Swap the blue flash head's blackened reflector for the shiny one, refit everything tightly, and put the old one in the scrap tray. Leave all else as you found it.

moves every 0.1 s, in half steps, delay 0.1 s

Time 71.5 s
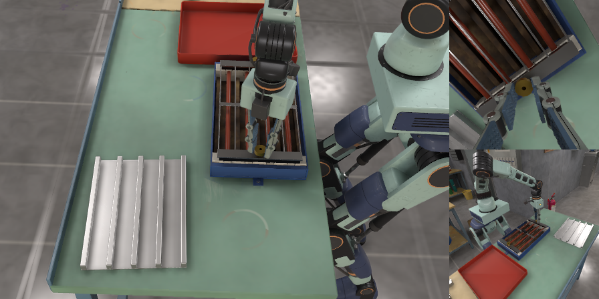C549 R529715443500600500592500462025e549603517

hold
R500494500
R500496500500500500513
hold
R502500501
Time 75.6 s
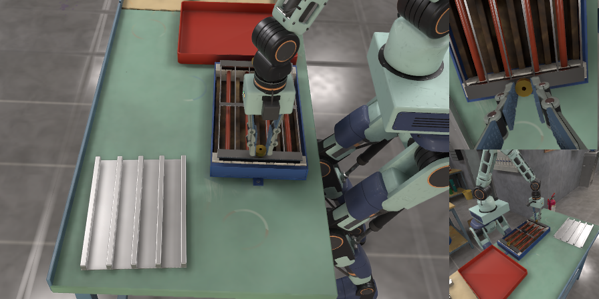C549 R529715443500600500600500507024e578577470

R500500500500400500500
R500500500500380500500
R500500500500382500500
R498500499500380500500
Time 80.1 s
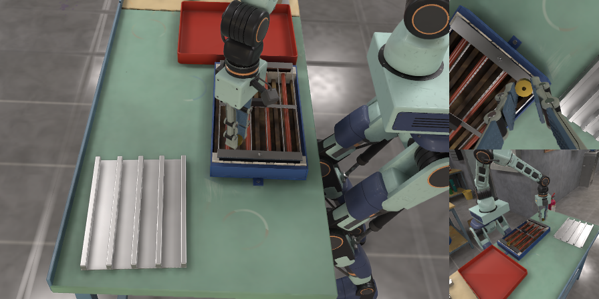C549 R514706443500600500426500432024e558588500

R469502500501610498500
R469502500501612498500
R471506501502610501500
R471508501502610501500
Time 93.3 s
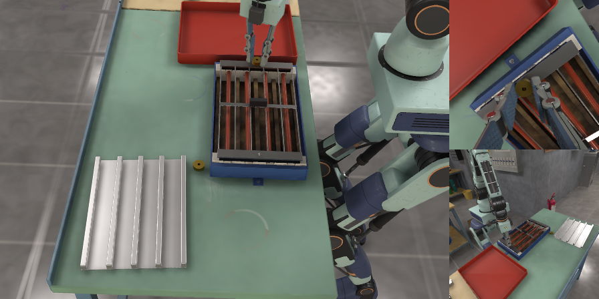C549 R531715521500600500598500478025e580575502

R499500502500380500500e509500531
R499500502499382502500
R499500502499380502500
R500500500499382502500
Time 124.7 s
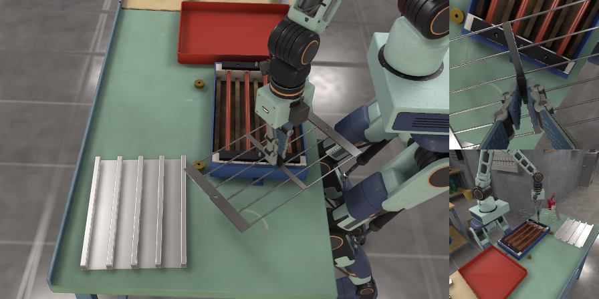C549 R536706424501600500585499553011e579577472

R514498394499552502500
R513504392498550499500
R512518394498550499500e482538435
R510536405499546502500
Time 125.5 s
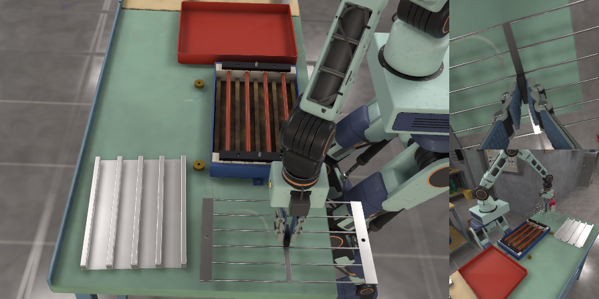C549 R539723390500600500600500498011e572593445

R501536503500500500500
R499520502
R500506500
R502500501
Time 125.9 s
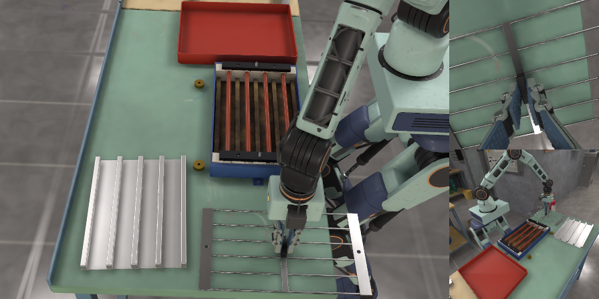C549 R539729390500600500600500498011e571596442

hold
hold
R500498500
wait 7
R500500500500500500516
hold
hold
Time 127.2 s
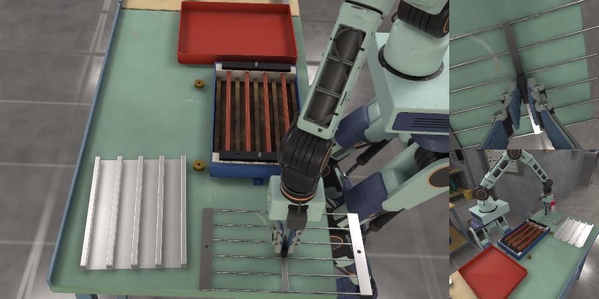C549 R539729390499600500600501498021e571596442

hold
R500496500
R500478500
R500454504498498499500
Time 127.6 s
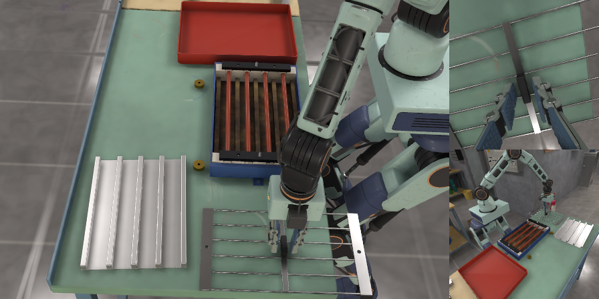C549 R539727390500600500600500498027e572595443

R497428520498486499500
R493416538500468500500
R488430565500444500500
R482454590500424500508
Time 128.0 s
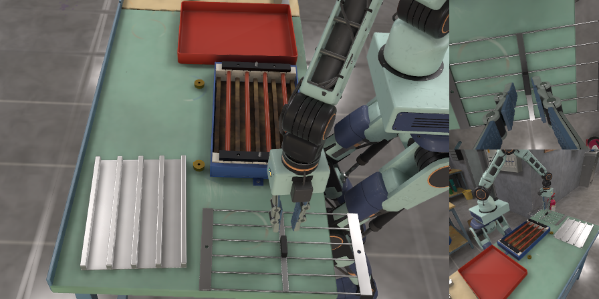C549 R538711398500600499598501522027e575585455

R478478604500412500500
R478494607502406501500
R478500607503406499500
R478500607503408499500e491486575
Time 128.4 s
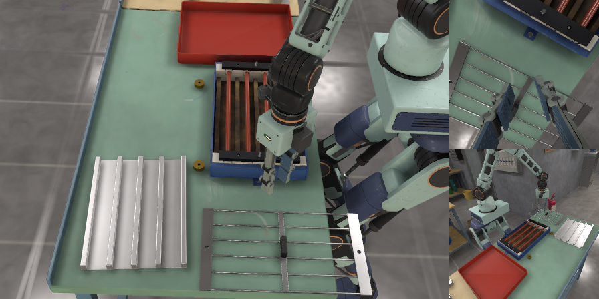C549 R534709418499600499569501573035e575580468

R478500604500410500500
R482500590500420500500
R487500567502440501500
R493500542503464499500
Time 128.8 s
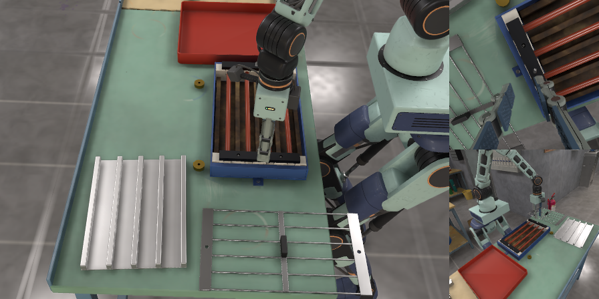C549 R530709439500600499513501599035e574577483

R496500518503482499500
hold
R501500498500500500500
hold
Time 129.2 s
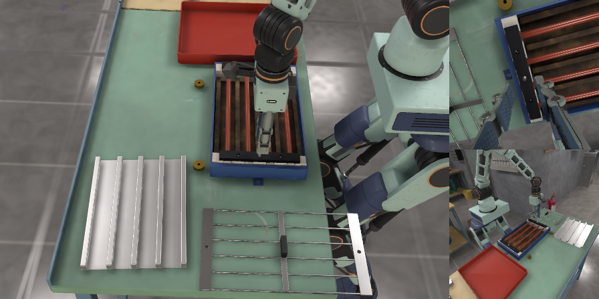C549 R530709442500600500501500600035e574577486

hold
R499526502
R498550503500502500500
R498554503
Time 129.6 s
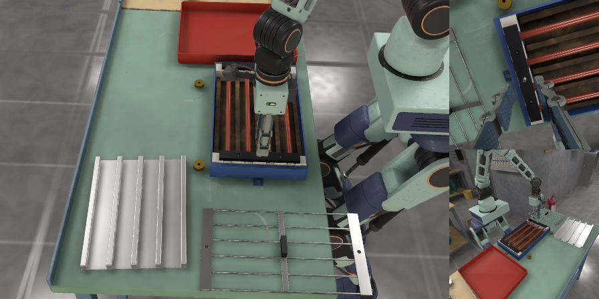C549 R529714443500600500502500600035e571579485

R500540500
R500520500
R500506500
hold
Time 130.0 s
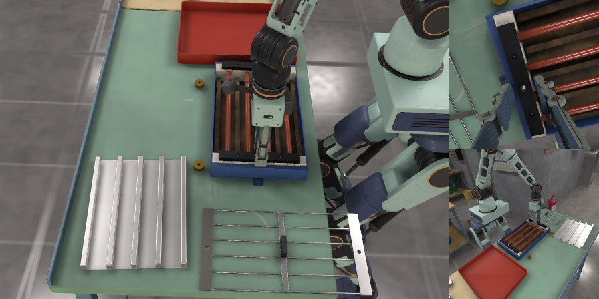C549 R529719443500600500502500600035e567581484

R500500500500500500478
hold
R500500500
hold
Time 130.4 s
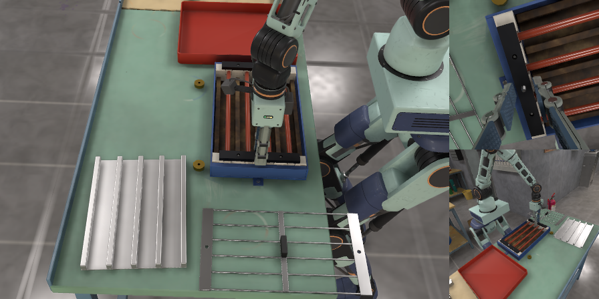C549 R529719443500600500502500600023e567581484

hold
hold
hold
hold
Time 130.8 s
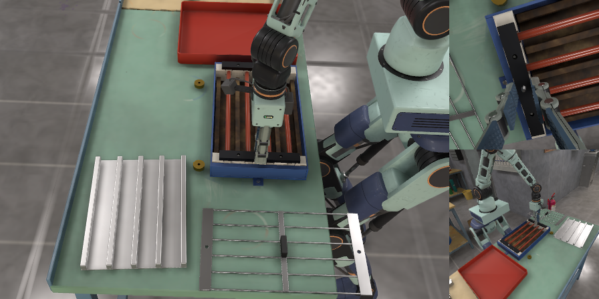C549 R529719443500600500502500600022e567581484

R500474500
R498448496
R487438475
R472450450
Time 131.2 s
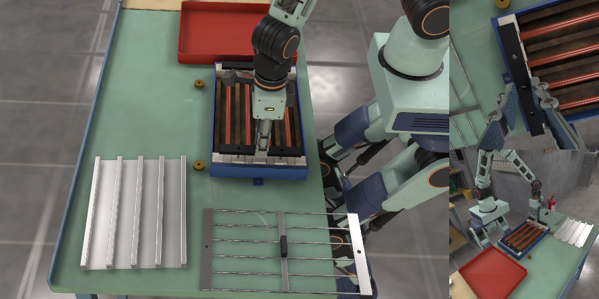C549 R528711441500600500503500600022e572578485

R460482428
R457518421
R465562438e434554459
R479590461
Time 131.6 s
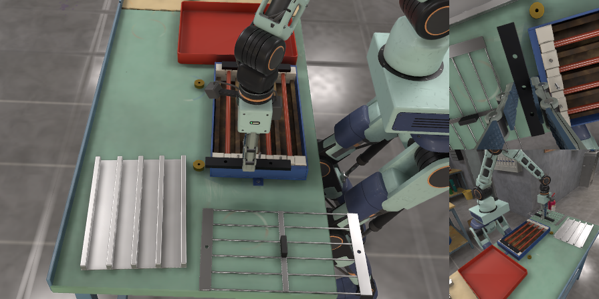C549 R520714426501600501502499600022e562586477

R492588483
R499570494
R502544501
R501526503
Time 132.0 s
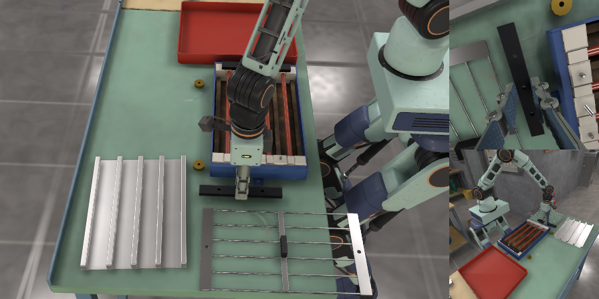C549 R519728424500600500502500600022e555594472

R500512500
hold
hold
R500500500
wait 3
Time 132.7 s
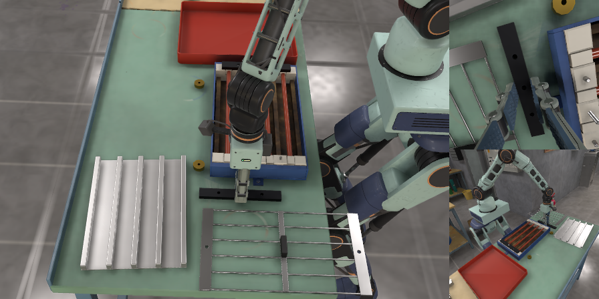C549 R519730424500600500502500600022e554595471

R500500500500500500512
hold
hold
hold
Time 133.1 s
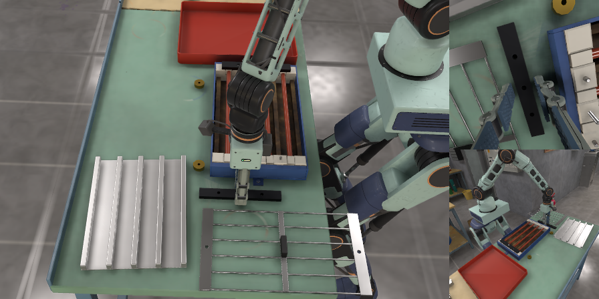C549 R519730424500600500502500600034e554595471

R500494500
R502476501
R503454507
R503428518
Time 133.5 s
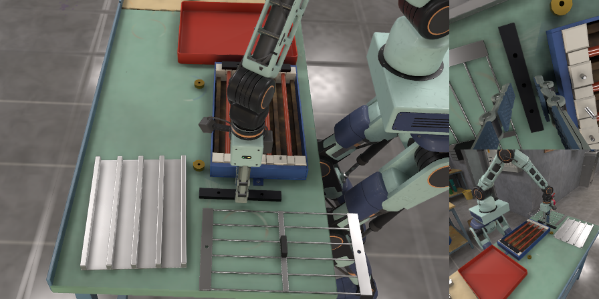C549 R519725425500600500502500600034e556592473

R503418537
R506426563
R510450586
R510474598
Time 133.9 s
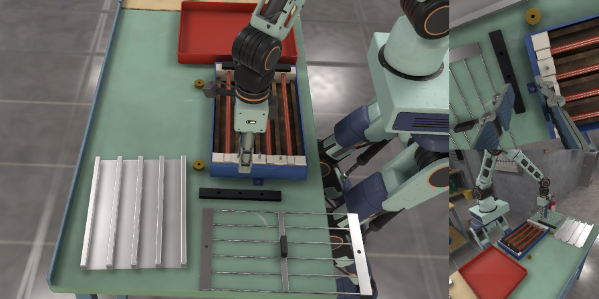C549 R520710437500600500502500600034e567582483

R510490605
R512498606
R513500604
R512500602
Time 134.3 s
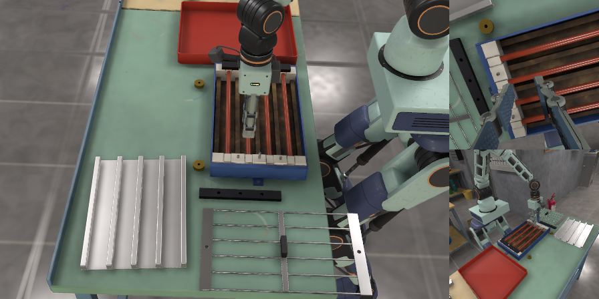C549 R523709460500600499502501600034e575576493

R512500606e530486542
R512500606e529488541
R512500606
R513500604
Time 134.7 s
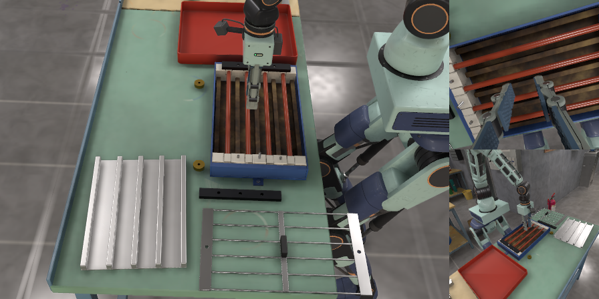C549 R526709483500600499502501600034e582573502

R511500603502500501500
R512500606
R513500604
R511500603
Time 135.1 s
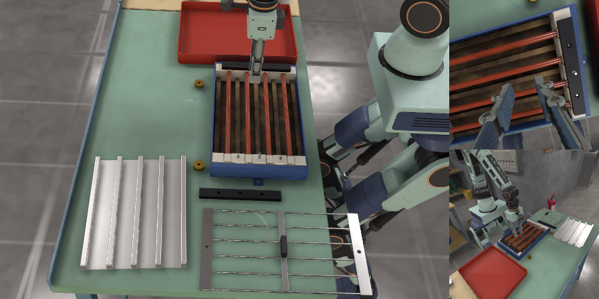C549 R529709505500600499502501600034e587572508

R510500591
R508500566
R506500544
R502500520
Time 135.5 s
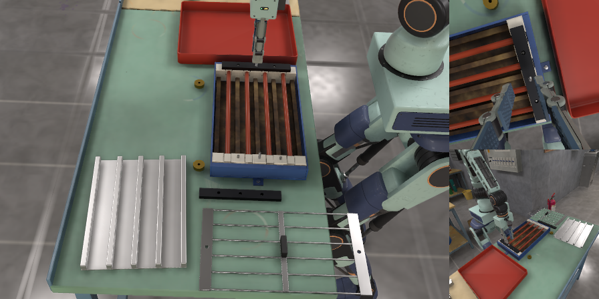C549 R531709520500600499502501600034e589573513

hold
hold
R501524498
R503548499
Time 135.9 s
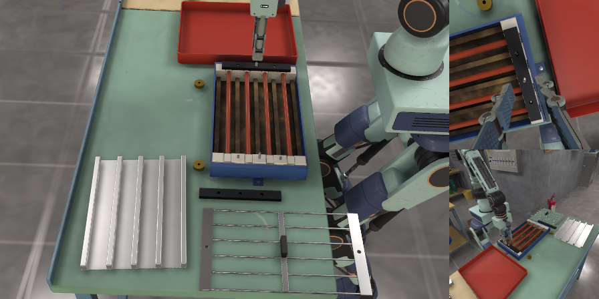C549 R531711521500600500502500600034e587574514

R503552499
R500538500
R500520500
R500506500
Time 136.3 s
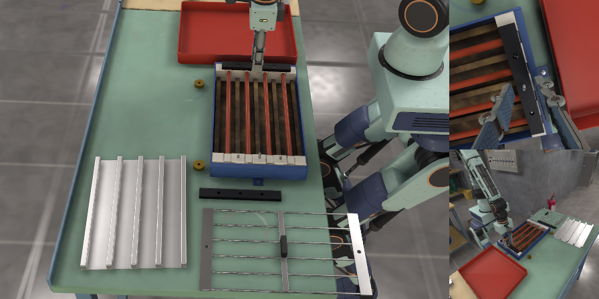C549 R531719521500600500502500600034e581577517

hold
R500500500500498500479
R500500500
hold
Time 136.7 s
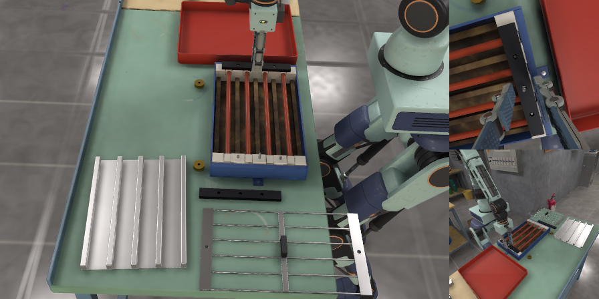C549 R532719521500600500501500600023e581577517

hold
hold
hold
hold
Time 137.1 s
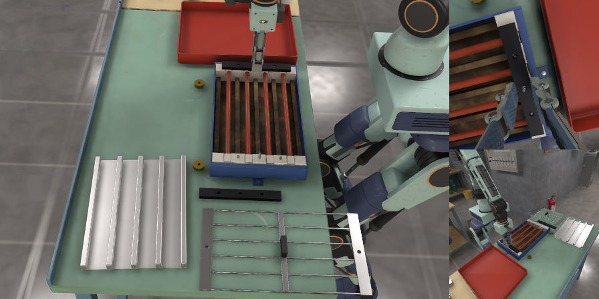C549 R532719521500600500501500600022e581577517

hold
R500474500e521490497
R497448498500502500500e537480485
R478442486500510500500e525484478
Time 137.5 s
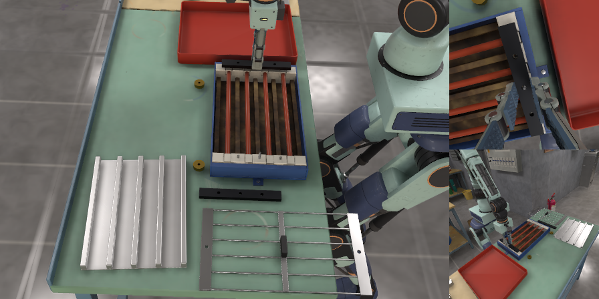C549 R531714521500600500502500600022e585575516

R451452472500518500500e500496481
R426470456501526498500
R412486448500532500500
R404496443500536500500
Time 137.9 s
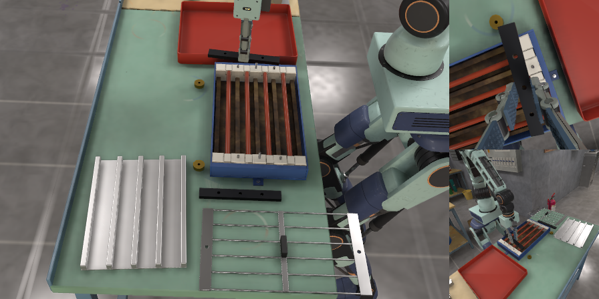C549 R517707513501600500520500598022e580576512

R404500443499536502500
R405500444499536502500
R407500445499536502500
R407500445501536503500
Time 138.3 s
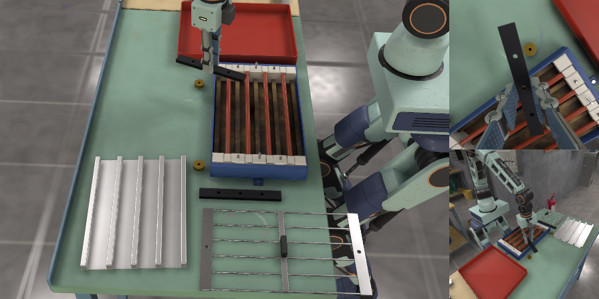C549 R496707500501600500546500589022e565584508

R407500445501534503500
R405498444499536502500
R404500445499536502500e438556471
R404502445501536503500
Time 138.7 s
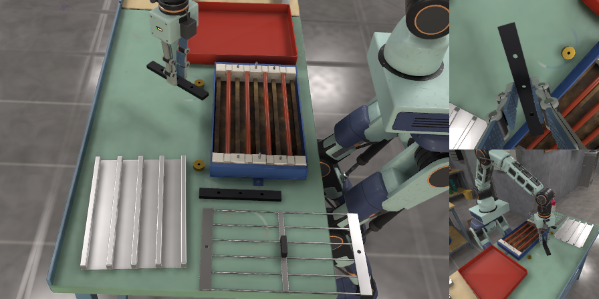C549 R476707489501600500568499573022e551595501

R405506444501534503500
R409520446499534502500
R415538452499532502500
R435566464501524503500
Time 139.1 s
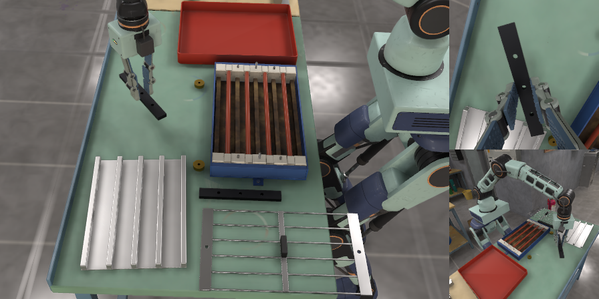C549 R456711477501600500584499554022e537614491

R460584477501514503500
R482576491
R493558500
R498538503
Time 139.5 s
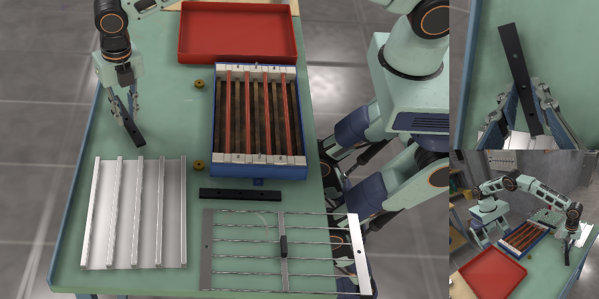C549 R451727474500600500588500548022e532627488

R501524503
hold
hold
R500500500
hold
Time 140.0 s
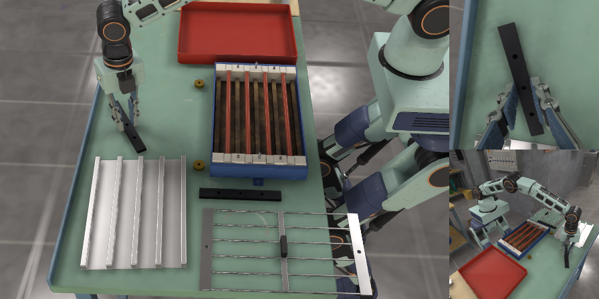C549 R451730474500600500587500548022e531628488

hold
hold
R500500500500500500512
hold
hold
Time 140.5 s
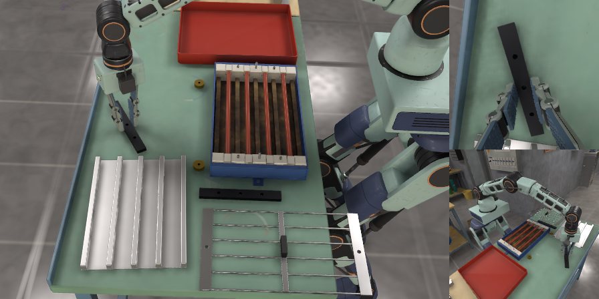C549 R451730474500600500587500548025e531628488

hold
hold
R500488500
R502470501500502500500
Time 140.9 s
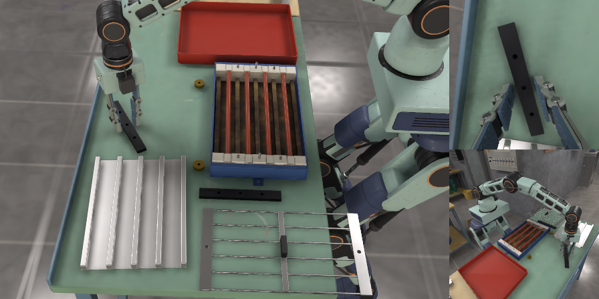C549 R451729474500600500587500549034e532627488

R513444501500504500500
R530424505500506500500
R554424508500512500500
R576444510500520500488
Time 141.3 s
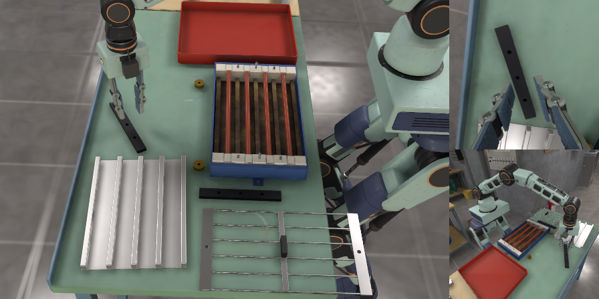C549 R457715475499600500590501544034e538613489

R592470510501524498500
R600486513499524497500
R602496514499524497500
R602498514501524498500
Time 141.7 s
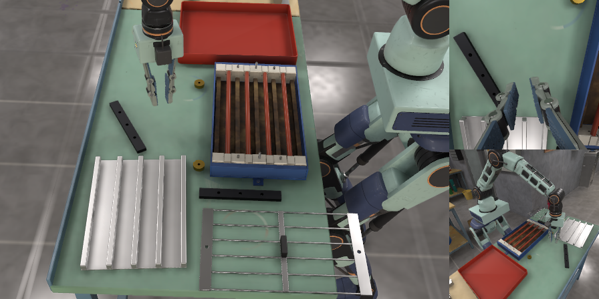C549 R478711478499600500596501527022e552594490

R603500512501524498500
R602502514499524497500
R599500515499524497500e555456506
R596500512500524496500e555462506
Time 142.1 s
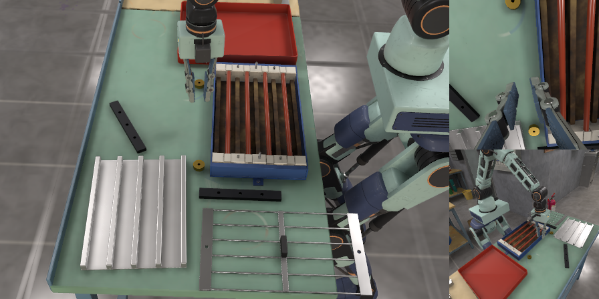C549 R500711481499600500600501508022e565582491

R576500510499518497500e544472501
R552502507501512498500e529482499
R527500505501506498500
R509500501
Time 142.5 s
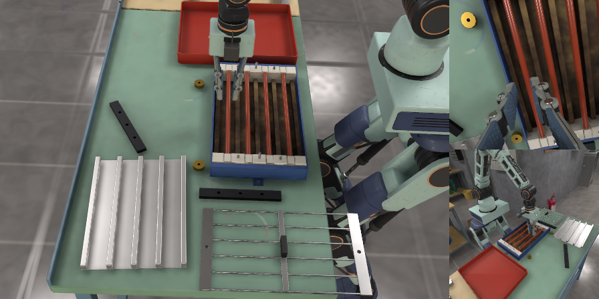C549 R512711482499600500600501498022e572578491

hold
hold
R500516500
R500534500
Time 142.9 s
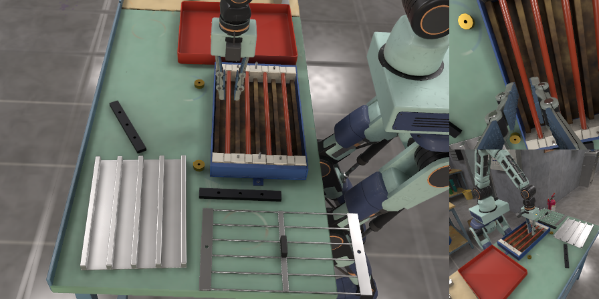C549 R513712482500600500600500498022e572578491

R500548500
R498552499500502500500
R500544500
R500528500
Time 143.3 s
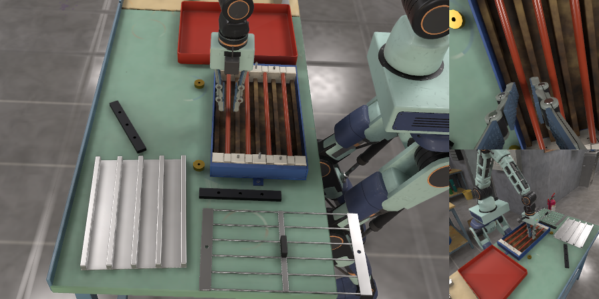C549 R512722482500600500600500497022e565582490

hold
R500502500
R500500500
R500500500500500500478
hold
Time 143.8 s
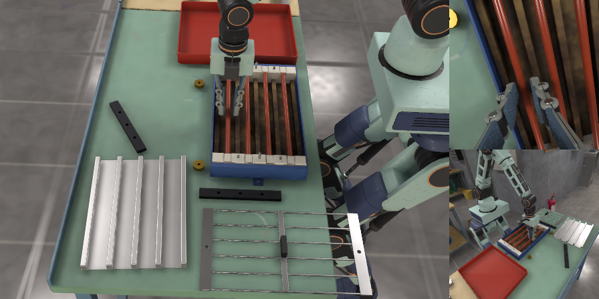C549 R513724482500600500600500497022e564583490

hold
hold
hold
hold
